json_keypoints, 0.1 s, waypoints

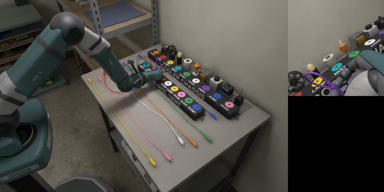R 699 245 909, 52 79 -32, 83 -56 -3, 0, tips 18 36 105, 18 57 108, 7 46 62. Base. Camera 349 -540 1537, 23 69 -69, 92 -38 -8
{"arm": {"points": [636.3, 149.6, 947.5, 690.3, 250.2, 909.1, 707.1, 238.9, 908.6], "thumb": [17.8, 36.0, 105.4], "index": [18.3, 56.8, 108.3], "middle": [6.7, 45.7, 62.3]}, "base": [0.0, 0.0, 0.000]}

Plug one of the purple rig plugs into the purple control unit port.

{"arm": {"points": [631.9, 148.0, 942.1, 686.1, 248.3, 903.2, 702.6, 237.1, 902.6], "thumb": [19.9, 54.0, 94.4], "index": [22.3, 38.8, 96.3], "middle": [6.7, 45.7, 62.4]}, "base": [-0.2, 0.0, 0.001]}
